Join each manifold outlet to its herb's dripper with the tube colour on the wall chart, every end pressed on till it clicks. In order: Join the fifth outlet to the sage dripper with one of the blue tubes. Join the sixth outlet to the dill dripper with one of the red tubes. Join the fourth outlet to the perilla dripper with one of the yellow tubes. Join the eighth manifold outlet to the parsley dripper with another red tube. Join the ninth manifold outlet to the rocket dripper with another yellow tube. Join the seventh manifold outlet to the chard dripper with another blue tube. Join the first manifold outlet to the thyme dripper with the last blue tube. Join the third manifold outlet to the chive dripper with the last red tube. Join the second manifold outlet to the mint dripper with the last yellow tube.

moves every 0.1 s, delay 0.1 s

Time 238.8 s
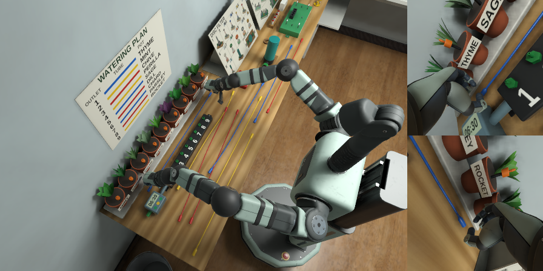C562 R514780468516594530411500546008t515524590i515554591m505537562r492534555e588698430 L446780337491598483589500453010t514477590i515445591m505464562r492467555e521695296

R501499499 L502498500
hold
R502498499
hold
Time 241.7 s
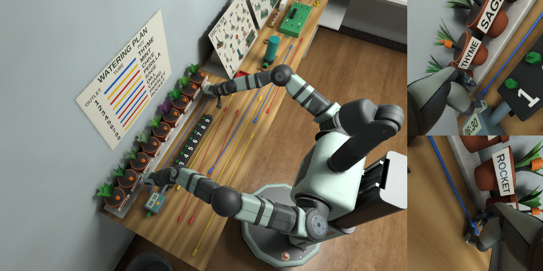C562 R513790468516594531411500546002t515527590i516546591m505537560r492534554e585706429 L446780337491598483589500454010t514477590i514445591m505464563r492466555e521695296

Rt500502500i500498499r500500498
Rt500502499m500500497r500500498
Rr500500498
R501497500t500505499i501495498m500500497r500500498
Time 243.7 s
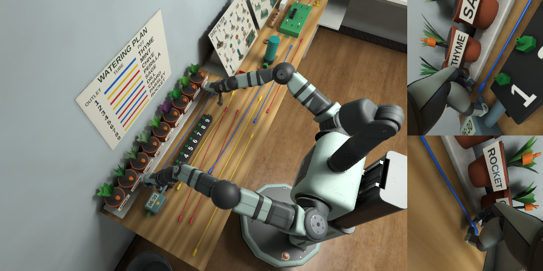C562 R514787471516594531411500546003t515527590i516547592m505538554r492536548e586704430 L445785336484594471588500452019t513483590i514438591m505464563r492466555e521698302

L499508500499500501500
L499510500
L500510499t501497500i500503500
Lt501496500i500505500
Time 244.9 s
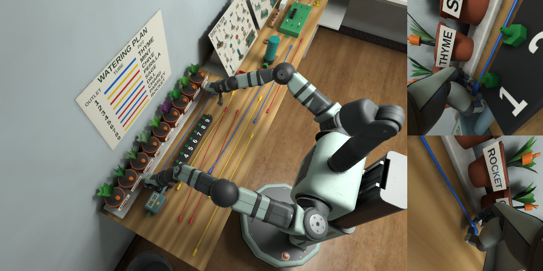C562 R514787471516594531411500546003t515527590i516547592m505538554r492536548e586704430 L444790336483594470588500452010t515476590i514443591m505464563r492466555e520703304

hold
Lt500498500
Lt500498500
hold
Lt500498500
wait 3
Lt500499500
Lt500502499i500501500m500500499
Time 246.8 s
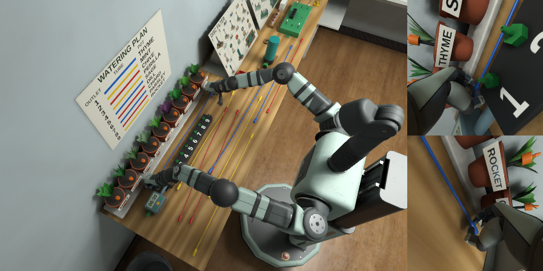C562 R514787471516594531411500546003t515527590i516547592m505538554r492536548e587704430 L444790336483594469588500452000t515469589i515448591m505464555r492466550e520703304

L501498499
R504494498 L502493498t501492496m500499499r500499498
R508489496 L504488498
R510486495499500501500 L505484497
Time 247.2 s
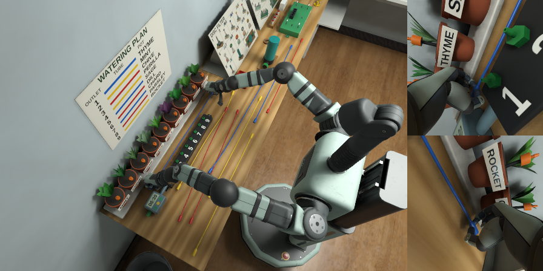C562 R515786471516594531411500546003t515527590i516547592m505538554r492536548e587703430 L444789336483594469588500452000t515469590i515448591m505463554r492466548e520702304

R509487496498501502500 L506483497501500500500
R506486497496501505500 L505484497504499500500m500499499r500499499e500491488
R503485498494501508500e519496513 L503485498507499500500
R503483499492501511500 L503483497511499500500
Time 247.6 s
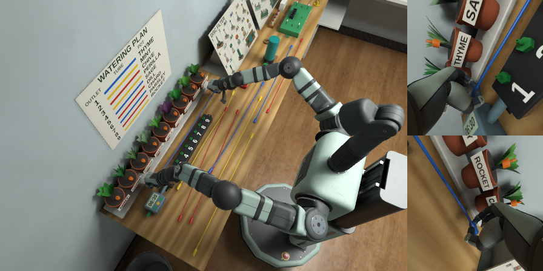C562 R517781469511596527412497547003t515527590i516547592m505538554r492536548e592698433 L446782335484595473588502453001t515469590i515448591m505462553r492465547e521696301

R503480499491501514500 L504481498514499500500
R503478498490501515500 L505479498517499500500
R503477497490502516500 L505478497518498500500
R503477496490503515500 L505478497519497500500
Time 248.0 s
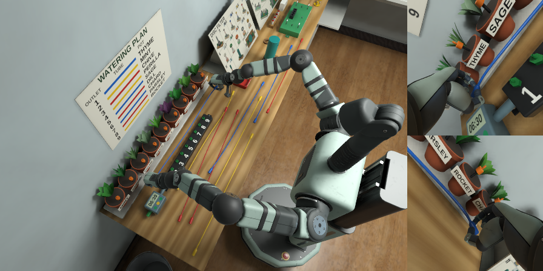C562 R518773469492599514414487549003t515527590i516547592m505538554r492536548e604696440 L447775335484598493589511455001t515469590i515448591m505462553r492464547e522691289

R504478495489503515500 L505479498519497500500
R504478495489504515500 L506479498519496499500
R504478494489504514500 L507478498518496499500
R504478494489504514500 L508478498518496499500
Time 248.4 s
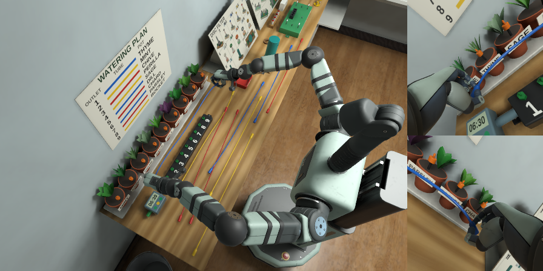C562 R518764466472596500421477557003t515527590i516547592m505538554r492536548e616696445 L449766336484597518591522465001t515469590i515448591m505462553r492464547e523689275

R504479493489504514500 L508479498518495499500
R504480491489505514500 L508479499518495499500
R505482488489506513500 L509480500518494499500
R505482485488507513500 L512482500517493498500
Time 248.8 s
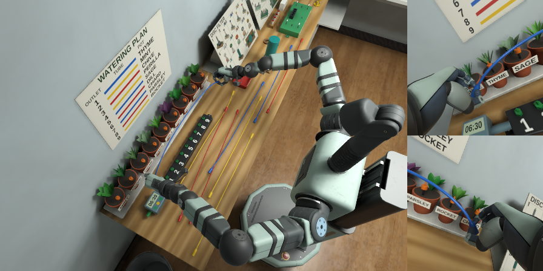C562 R519755463453587488431472566003t515527590i516547592m505538554r492536548e626698448 L452757336483589541593528478001t515469590i515448591m505462553r492464547e526689263

R506482483488507513500 L515482501517493498500
R506483483488507512500 L516483502517493498500
R506483483488507512500 L516483502517493497500e504508483
R505483483488507512500 L516483502517492497500e504508485
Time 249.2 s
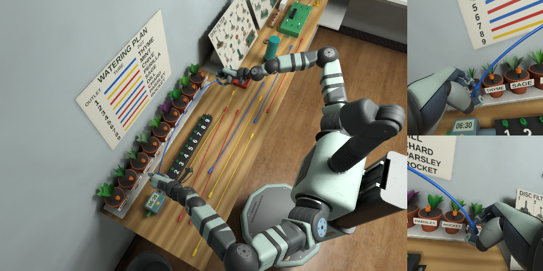C562 R520748456436574480443473578003t515527590i516547592m505538554r492536548e633701450 L458749338480577560596529495001t515469590i515448591m505462553r492464547e529691254

R505483482488507511500 L516484502516492497500
R505483478488507511500t501504499i501494496 L517484503516493497500
R505484472488508511500 L519483505517493497500
R505485463488508510500 L527483510516492496500
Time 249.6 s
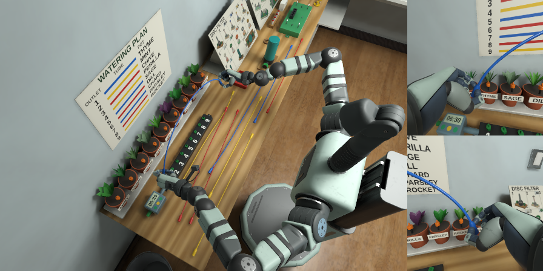C562 R522740448423559476456479587003t515527590i516546592m505538554r492536548e637703450 L465742339475562574596523512001t515469590i515448591m505462553r492464547e531693248

R504486454488507508500 L536483516515491495500
R503486450488507507500e471478491 L542483521515491495500
R503486451488508507500e461470485 L544484522515491494500
R503488456489507506500m500500499e455466478 L540486520514492494500
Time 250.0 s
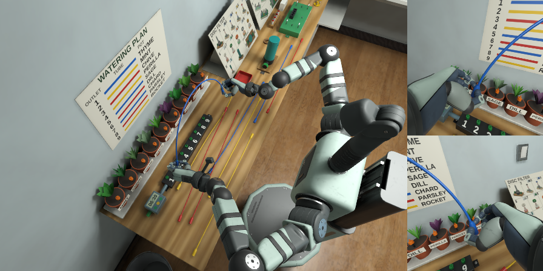C562 R523734429414545476468490594003t515526591i516546591m505538554r492536548e632697448 L479735347469547583595512529001t515469590i515448591m505462553r492464547e532689250

R503489462491506506500t500506498i501494496 L534487517512494496500
R502491472493505504500t500507498i501493496r500500499 L526489513509495497500
R501493481495504503500t501508497i502492495 L518492509506496497500
R501497490t501507498i502493496 L510496505
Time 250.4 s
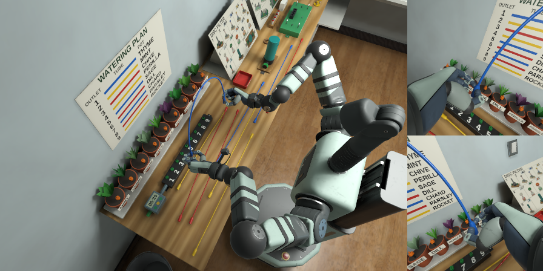C562 R523729415409535478476499597003t515527591i516546591m505538553r492536547e615683438 L491730353464536586593502538001t515469590i515448591m505462553r492464547e533677267

Rt501504499i501495497
R501499499t500503499
L501499499
Rr500500501
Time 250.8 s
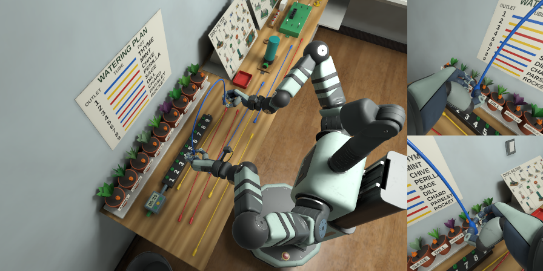C562 R523729413409534478477500597003t515526591i516546591m505538553r492536547e611680435 L493729354463535586592500539001t515469590i515448591m505462553r492464547e534674272

hold
hold
hold
hold
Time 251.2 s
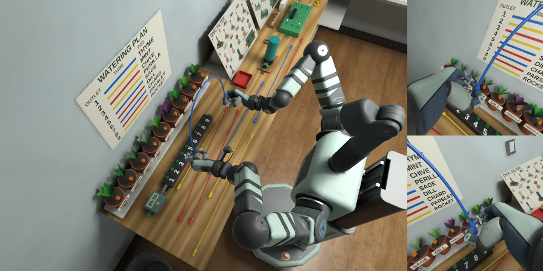C562 R523729413409534478477500597003t515526591i516546591m505538553r492536548e611680434 L493729354463535586592500539001t515469590i515448591m505462553r492464547e534674272

hold
B500502499
B498509495
B496520488
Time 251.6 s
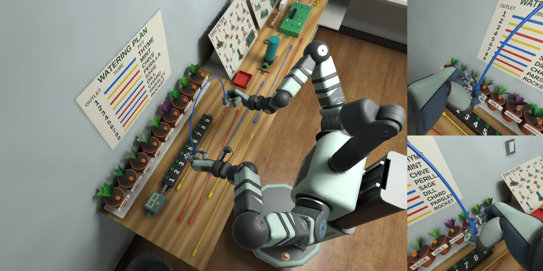C562 R523729413408534479477500597003t515526591i516546591m505538553r492536548e611680434 L493729354463535586592500539001t515469590i515448591m505462553r492464547e534674272

B494532481
R500498494 B492543474
L499500496501500500500 B490552469
B489559464
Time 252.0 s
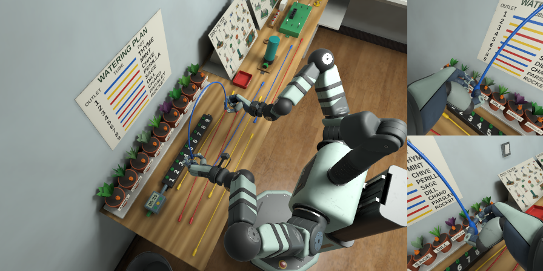C562 R525729405407534484483500599003t515526591i516546591m505538553r492536548e613680423 L491729348469535588594500533001t515469590i515448591m505462553r492464547e528674264

L501500499 B489563462
B489566461
B489566461
Rt501505498i500495498 B489564462
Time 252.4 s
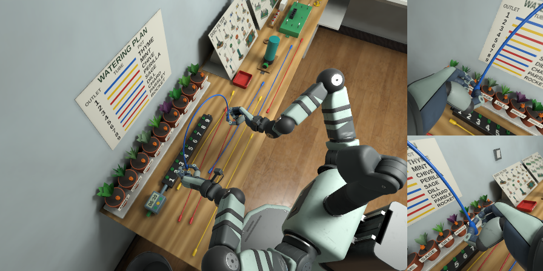C562 R526729391406534495494500600003t515526591i516546591m505538553r492536548e616680399 L486729337479535591597500523001t515469590i515448591m505462553r492464547e514674251

B490558464
B491551469
B493542475
B494532481
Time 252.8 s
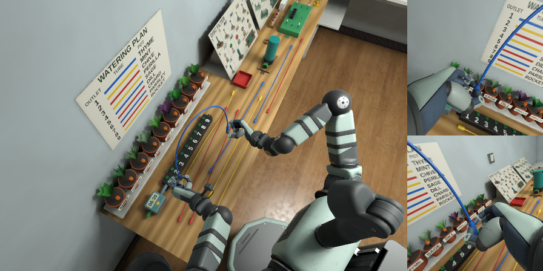C562 R525729377406534504504500600003t515526591i516546592m505538553r492536548e616680376 L480729328488535593599500513001t515469590i515448591m505462553r492464547e499674240

B496519488
B498507495
hold
hold
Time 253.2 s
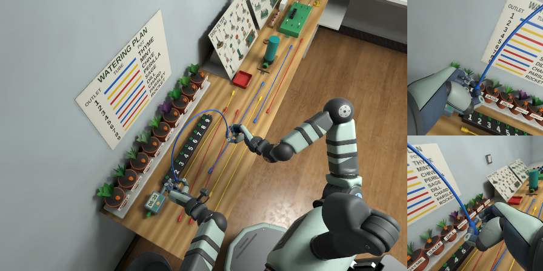C562 R525729373406534507507500600003t515526591i516546592m505538553r492536548e616680368 L479729326491535593600500510001t515469590i515448591m505462553r492464547e493674236

hold
hold
hold
hold
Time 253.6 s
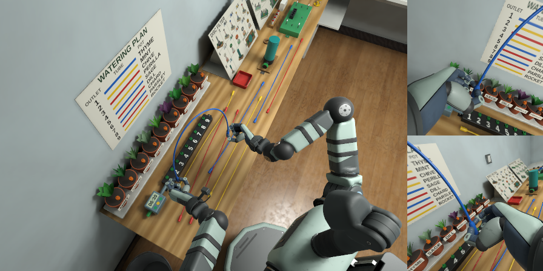C562 R526729374406534507507500600003t515526591i516546592m505538553r492536548e616680368 L479729326491535593600500510001t515469590i515448591m505462553r492464547e494674236

hold
hold
hold
hold
R500503502501501500500i501495497 L496501503500499500500t502490495i502510495
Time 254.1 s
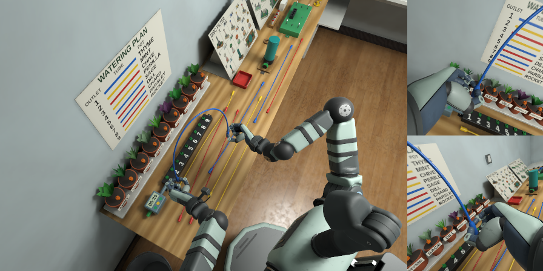C562 R526729374406534507507500600003t515526591i516546592m505538553r492536548e616680368 L479729326491535593600500510001t515469590i515448591m505462553r492464547e494674236

R500509506501503501500t500506498 L490504509500498501500t502489494
R499516512502506501500r500500499 L482507516501496501500i502511495r500499500
R498521516502507501500i501494497e472504496 L475509522501494501500
R497526521503509501500e463502491 L468512527501493501500i502511494
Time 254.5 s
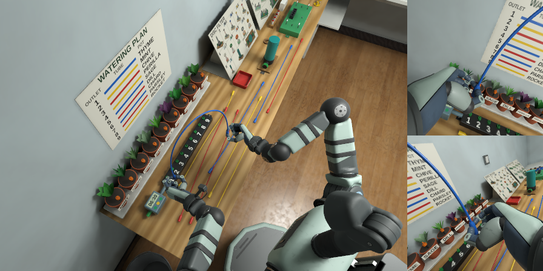C562 R525732377406533511511498599003t515526591i516546592m505538553r492536547e612681368 L475731330488534593599501513001t515468590i515448591m505462553r492464547e492676239

R497530523504510501500e454503486 L465513531502492501500
R493530521504508501500e453507484 L466514532502492501500
R490529518503506501500t501506497i502494496e461514490 L469515532501494501500
R487527515501504501500i501494496e472519497 L476516532501496501500
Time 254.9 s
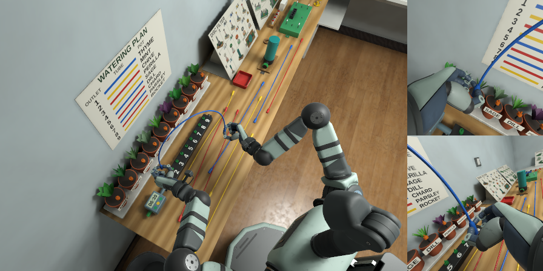C562 R523744386408531524523494597003t515527591i516546592m505538553r492536547e595683363 L460736343477532592597502524001t515468590i516449591m505462553r492463547e491683252

R486526512500503501500t501506498 L483516531501497501500
R485524509 L489517531
R485522507 L492516529
R488516505 L494513523
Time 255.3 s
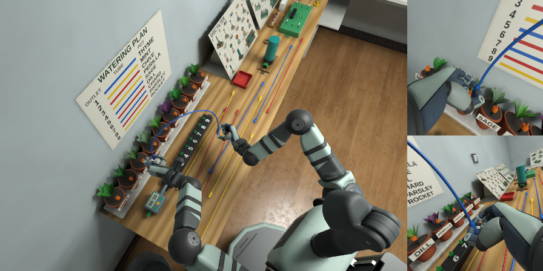C562 R517756392409530528527493596003t515527591i516546592m505538553r492536547e585691362 L451744356473531591596503528001t515468590i516449591m505462553r492463547e492691265

R492511503 L496509516
R497505500 L499504508
hold
R501499498
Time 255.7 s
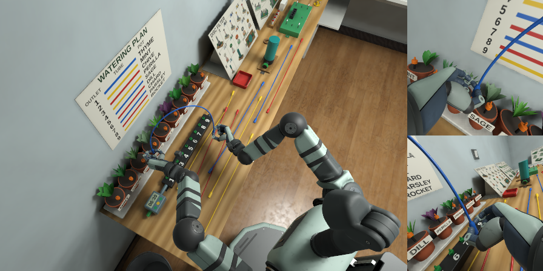C562 R513761394409530528527493596003t515527591i516546592m505538553r492536547e582694362 L449748364473531591596502528001t515468590i516449591m505462553r492463547e494696272

hold
hold
hold
hold
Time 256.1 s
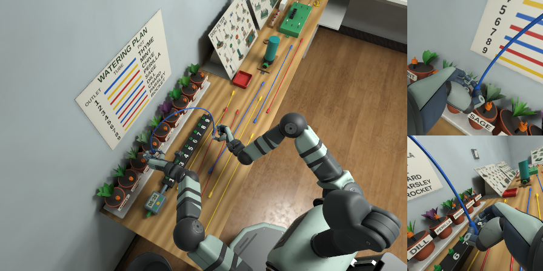C562 R513761394409530528527493596003t515527591i516546592m505538553r492536547e582694362 L449748364473531591596502528001t515468590i516449591m505462553r492463547e494696272

hold
L500500503
L499501509499500500500
L499502516
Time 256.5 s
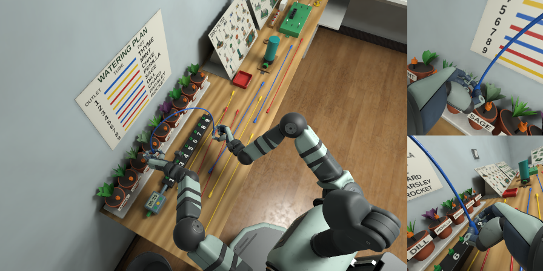C562 R513761394409530528527493596003t515527591i516546592m505538553r492536547e582694362 L449748365473531591596503528001t515468590i516449591m505462553r492463547e494696272

L499503520499500499500
L499503521499500499500
L499502521499500500500
L499501516499500500500
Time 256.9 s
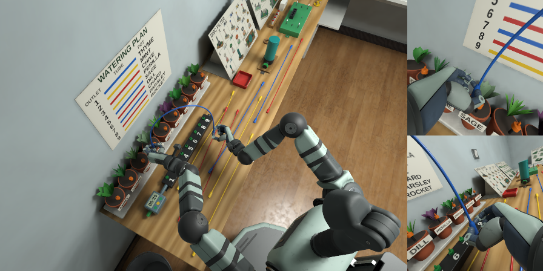C562 R513761394409530528527493596003t515527591i516546592m505538553r492536547e582694362 L448750373473533591596502528001t515468590i516449591m505462553r492463547e497701278

L500501511499500500500
L500500505
hold
hold
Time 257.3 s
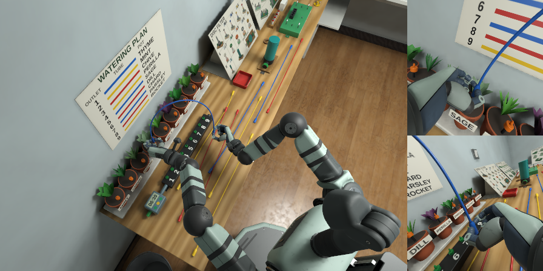C562 R513761394409530528527493596003t515527591i516546592m505538553r492536547e582694362 L448750378473534590596502528001t515468590i516449591m505462553r492463547e500704283

hold
hold
hold
L500499498
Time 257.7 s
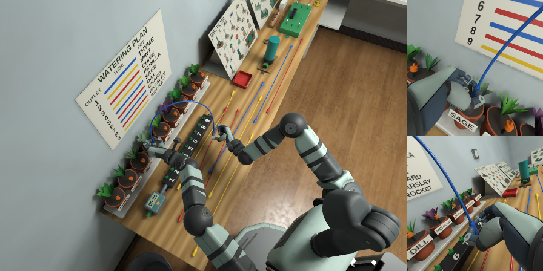C562 R513761394409530528527493596003t515527591i516546592m505538553r492536547e582694362 L448750378473534590596502528001t515468590i516449591m505462553r492463547e500705283

hold
hold
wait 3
L501501499
L502504500
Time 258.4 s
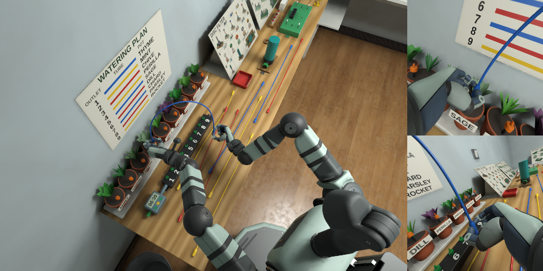C562 R513761394409530528527493596003t515527591i516546592m505538553r492536547e582694362 L447750378473534590596502528001t515468590i516449591m505462553r492463547e500704283

L502505500
Rt499506498 L501504499
L501504498
L501504498500500499500
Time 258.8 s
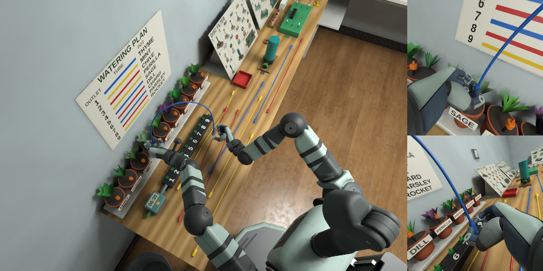C562 R513761394409530528527493596003t515527591i516546592m505538553r492536547e582694362 L448752379473534590596502528001t515468590i516449591m505462553r492463547e500706283

L500504499
L500505499500500499500
R500500499
hold
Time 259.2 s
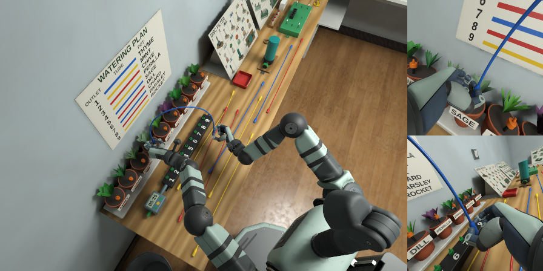C562 R513761394409530528527493596003t514527591i516546592m505538553r492536547e582694362 L448753378473534590596502528001t516469590i516449591m505462553r492463547e500707283

hold
hold
hold
hold
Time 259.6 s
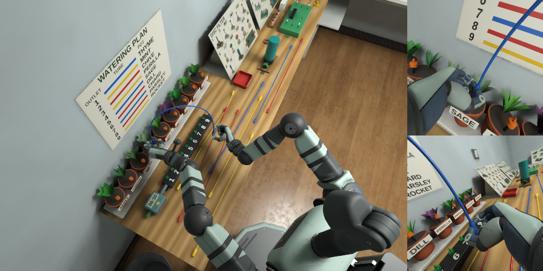C562 R513761394409530528527493596003t514527591i516546592m505538553r492536547e582694362 L448754378473534590596502528001t516469590i516449591m505462553r492463547e500707283

hold
L502505499500500503500t501486492i502513493
L502507499499500507500t502480487i503519488
L503509499499500508500t502479486i504519487
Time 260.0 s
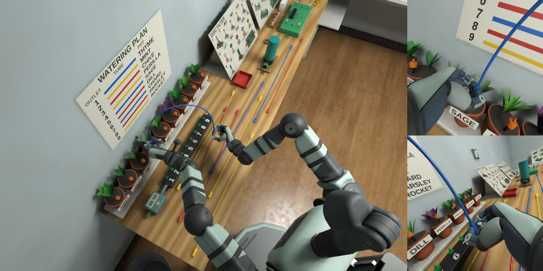C562 R513761394409530528527493596003t514527591i516546592m505538553r492536547e582694362 L448754378473533590596503528001t516469590i516449591m505462553r492463547e500707284

L503511499499500506500t502479485i504520486
L502513499499500503500
L502515500
L501514500
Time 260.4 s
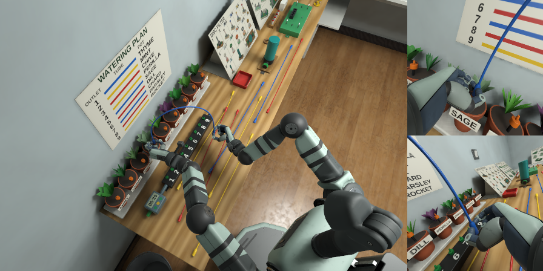C562 R513761394409530528527493596003t514527591i516546592m505538553r492536547e582694362 L448755378469530590595512528000t519468590i515448591m505462553r492463547e501709285

L501513500
hold
hold
Rt501506498i501494497
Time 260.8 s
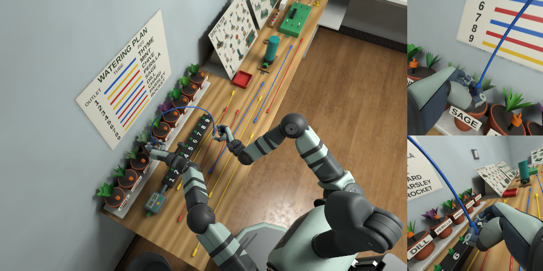C562 R513761394409530528527493596003t514527591i516546592m505538553r492536547e582694362 L448756378469530590595513528000t519468590i515448591m505462553r492463547e501711286

hold
hold
hold
L502508499
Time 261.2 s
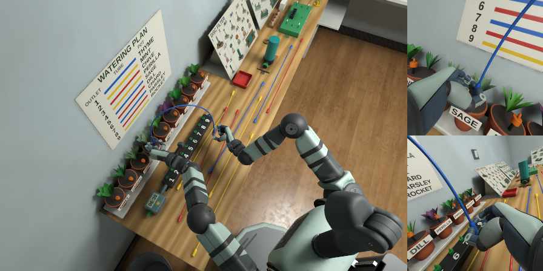C562 R513761394409530528527493596003t514527591i515546592m505538553r492536547e582694362 L448756378469530590595513528000t519468590i515448591m505462553r492463547e501711286

L501505499t498480486
L501502499
L501499499
L501498499
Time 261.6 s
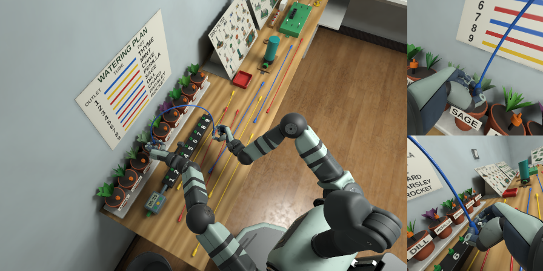C562 R513761394409530528527493596003t514527591i515546592m505538553r492536547e582694362 L448756378470531590595512528000t519468590i515449591m505462553r492463547e501710285

L500496499
hold
hold
R499500497 L500498499t499489493i503512494
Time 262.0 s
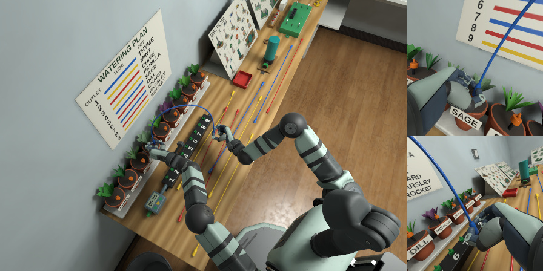C562 R513761394409530528527493596003t514527591i515546592m505538553r492536547e582694362 L448756378470532590595512528000t518468590i515449591m505462553r492463547e501709285

R497501495 L501499499500500500500t501500500i500501500
R494503492 Lt500501500i499500500
R492504490 L501499497t500501500i498499500
R490505488499500500500 L503498492t500501500i499499500
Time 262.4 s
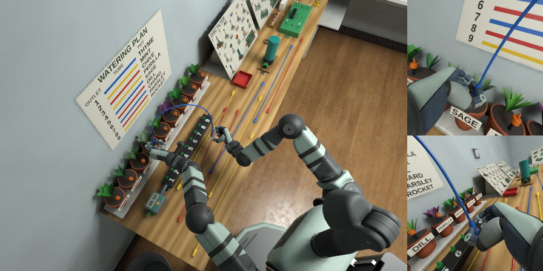C562 R511762392409530528527493596003t514527591i515546592m505538553r492536547e580696361 L448756378470532590595512528002t518469591i515448592m505462553r492463547e501709285

R488505487 L504497486t500501500i499498500
R486506485499500500500 L506495479t499506500i499495500m500501502r500501502
R485507483499500500500 L508492473t498507500i500496499m500501505r500502505
R484507483499499500500 L509487469t497506500i500499500m500502506r500502505
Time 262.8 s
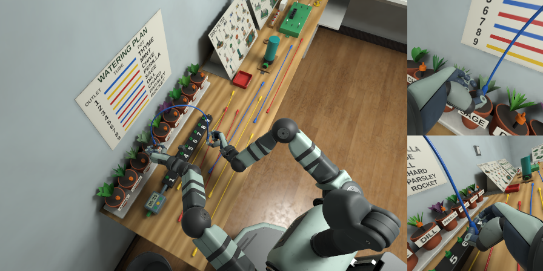C562 R505765387409531527527495596003t514527591i515546592m505538553r492536547e576700360 L450754372470532590595512528006t518473591i514444592m505463554r492464548e498705282

R484507486499499500500 L509482467m500501506r500501505
R486507491499500500500 L509477464i500501500m500500504r500501504
R487507497 L510475463m500499503
R489507502 L510477466
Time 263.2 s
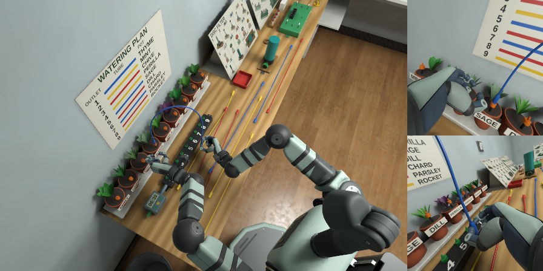C562 R498768383409531527527496596003t514527591i515546592m505538553r492536547e571704356 L453746358470532590595512528010t515477591i515444592m505464561r492466554e493695271

R491506504 L508481472m500500501r500500501
R494505504 L506485479
R496504503 L505489486
R498502501 L503494493
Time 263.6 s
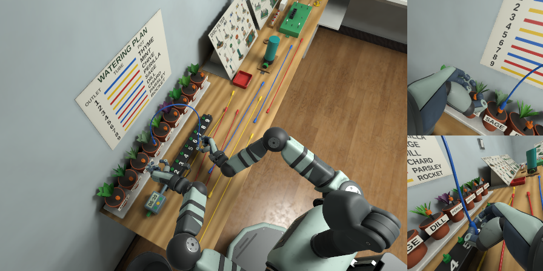C562 R494771384409531527527496596003t514527591i515546592m505538553r492536547e569706354 L456739347470532590595512528010t515477591i515444592m505464562r492466555e491688260

L502498497
hold
hold
hold
hold
